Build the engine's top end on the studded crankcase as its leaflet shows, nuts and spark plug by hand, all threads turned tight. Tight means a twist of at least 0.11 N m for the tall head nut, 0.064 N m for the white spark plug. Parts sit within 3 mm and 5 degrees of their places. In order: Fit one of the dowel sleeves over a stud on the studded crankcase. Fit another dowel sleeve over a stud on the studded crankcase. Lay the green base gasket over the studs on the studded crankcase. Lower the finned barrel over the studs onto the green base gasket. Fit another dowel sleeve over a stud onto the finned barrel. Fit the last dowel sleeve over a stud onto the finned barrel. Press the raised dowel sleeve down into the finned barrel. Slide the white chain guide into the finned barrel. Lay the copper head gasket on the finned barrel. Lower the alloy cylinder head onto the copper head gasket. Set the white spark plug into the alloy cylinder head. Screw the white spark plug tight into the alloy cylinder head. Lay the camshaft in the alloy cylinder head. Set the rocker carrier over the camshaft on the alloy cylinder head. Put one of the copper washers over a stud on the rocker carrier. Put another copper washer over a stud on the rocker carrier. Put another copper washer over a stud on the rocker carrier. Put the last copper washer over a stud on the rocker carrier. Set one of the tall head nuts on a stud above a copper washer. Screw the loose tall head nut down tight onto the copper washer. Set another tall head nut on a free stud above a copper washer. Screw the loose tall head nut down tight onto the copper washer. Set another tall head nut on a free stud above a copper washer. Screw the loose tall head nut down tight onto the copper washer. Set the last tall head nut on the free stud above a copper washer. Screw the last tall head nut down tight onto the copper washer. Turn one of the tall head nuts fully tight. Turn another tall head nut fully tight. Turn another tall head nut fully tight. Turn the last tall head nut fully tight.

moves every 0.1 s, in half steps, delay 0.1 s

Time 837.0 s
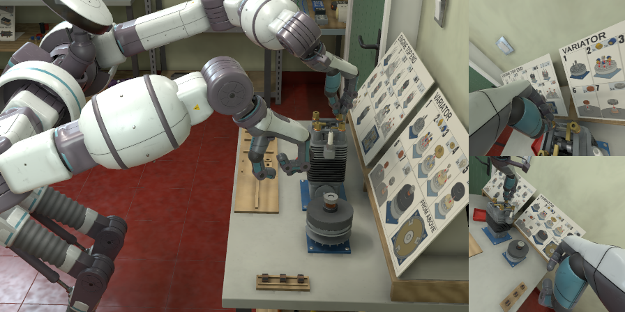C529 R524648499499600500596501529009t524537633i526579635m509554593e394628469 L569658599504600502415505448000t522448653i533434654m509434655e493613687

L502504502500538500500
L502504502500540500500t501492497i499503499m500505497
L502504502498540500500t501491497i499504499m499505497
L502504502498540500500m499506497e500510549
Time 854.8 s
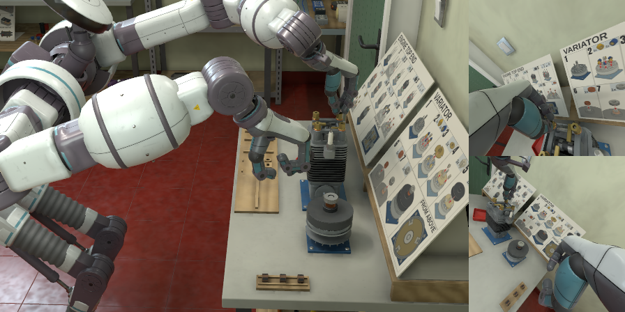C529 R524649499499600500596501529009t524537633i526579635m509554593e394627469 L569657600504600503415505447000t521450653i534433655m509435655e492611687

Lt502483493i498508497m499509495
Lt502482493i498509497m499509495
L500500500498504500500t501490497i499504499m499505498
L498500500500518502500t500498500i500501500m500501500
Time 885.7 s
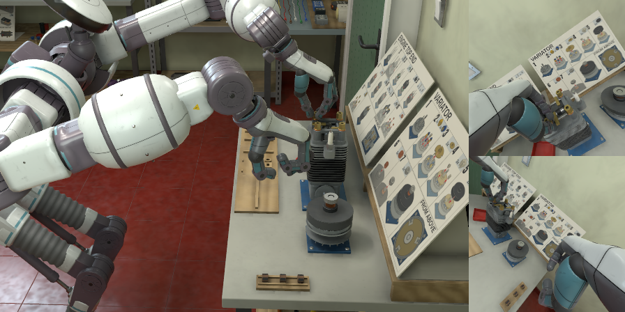C529 R524649499499600500596501529009t524537633i526579635m509554593e394626469 L553660600505600499400505506003t522453653i534432654m508428653e490611713

L502500502500532500500
L502500502500538500500e498516531
L502500500500492500500
hold
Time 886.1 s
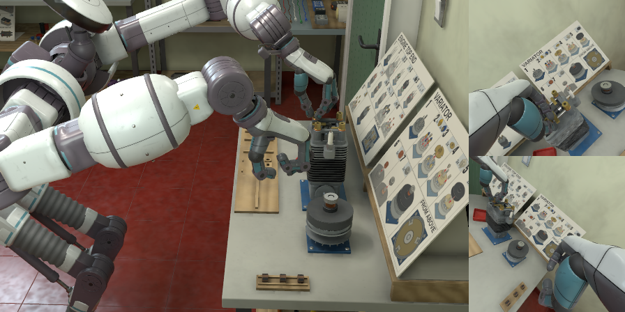C529 R524648499499600500596501529009t524537633i526579635m509554593e394626469 L553660600504600499403504524002t524453652i534431654m508430653e490614718

L502500498t499481493i497511496m500505498
hold
hold
L502500500500516500500
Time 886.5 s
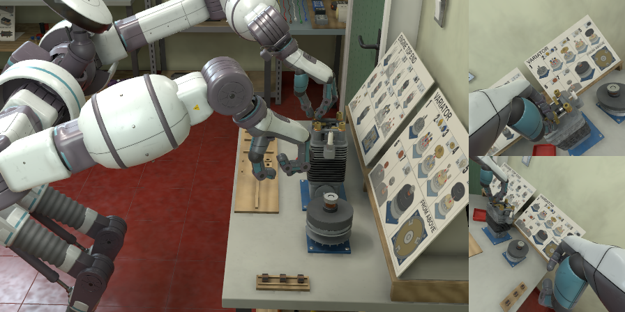C529 R524648499499600500596501529009t524537633i526579635m509554593e394626469 L553660600505600499401505514002t523452652i534431654m508429653e490613715

L502502502500532500500
L502502502500538500500
L500500500500498500500
hold
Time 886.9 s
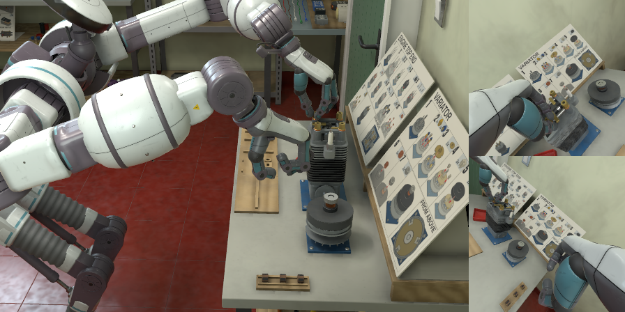C529 R524648499499600500596501529009t524537633i526579635m509554593e394626469 L553660600504600499405505532002t524452652i534431654m508430653e490616720

hold
hold
hold
L502500502500516500500t499481492
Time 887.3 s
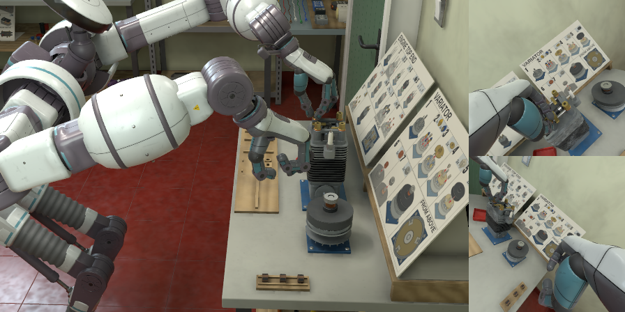C529 R524649499499600500596501529009t524537633i526579635m509554593e394626469 L553660600505600499403505524002t523452652i534431654m508429653e490615718

L502500502500530500500e497512525
L503500504500536500500
L502500502500536500500
L502500500500486500500
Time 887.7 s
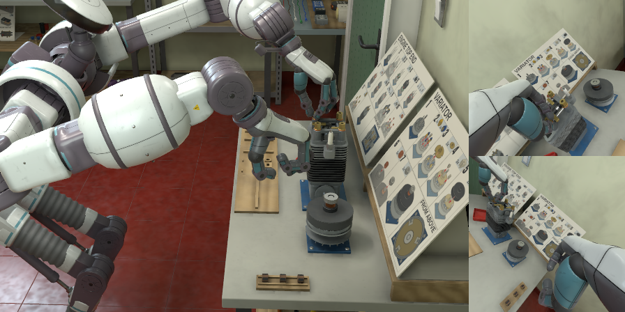C529 R524649499499600500596501529009t524537633i526579635m509554593e394627469 L553660601505600498410505543002t523452652i534431654m508430653e490617722

hold
hold
hold
hold
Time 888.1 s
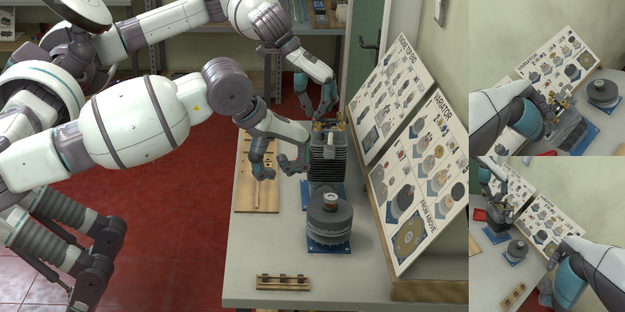C529 R524649498499600500596500529009t524537633i526579635m509554593e394627469 L553660600505600499406505534002t522452652i534431654m508429653e490617721

L500500500500512500500
L500500502500522500500t498481493
L500500502500518500500
hold
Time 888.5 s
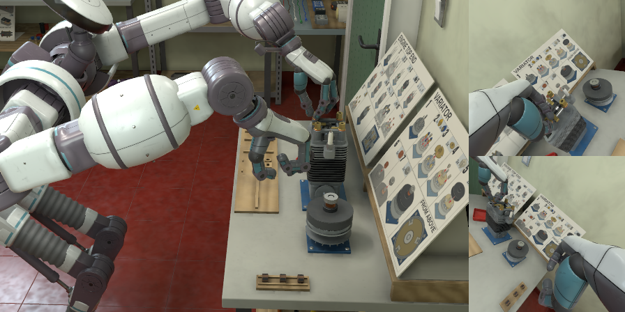C529 R524649499499600500596501529009t524537633i526579635m509554593e394627469 L553660601505600498410505543002t523452652i534431654m508430653e490618722

hold
L502500500500512500500i497513495e498500509
L502500502500522500500
L500500502500518500500
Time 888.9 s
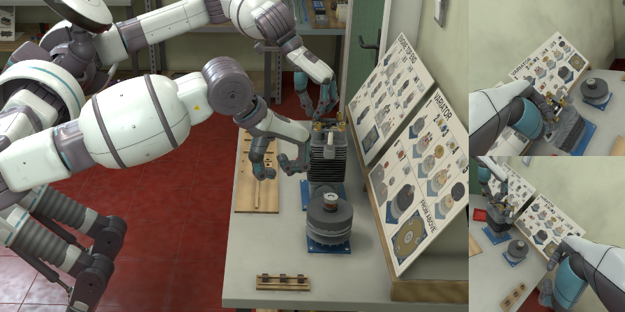C529 R524648499500600500596500529009t524537633i526579635m509554593e394626469 L553660601505600498414505551001t523452652i534430654m508430653e490619724

hold
hold
hold
R500500500 L502500500500512500500
L502500500500522500500t496482492m501505498
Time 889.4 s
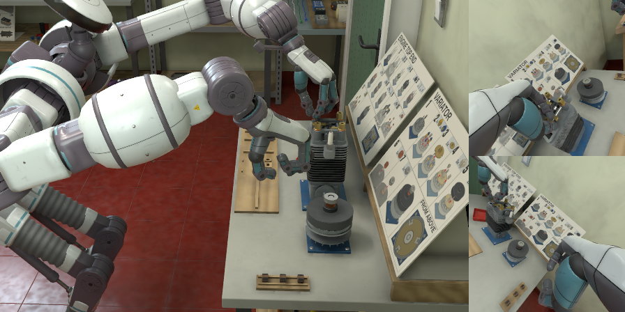C529 R524649499499600500596501529009t524537633i526579635m509554593e394626469 L553660601504600498415505553001t523451652i534430654m508430653e490620725

L502500502500518500500
hold
L500500500
Lt495481493m500503499
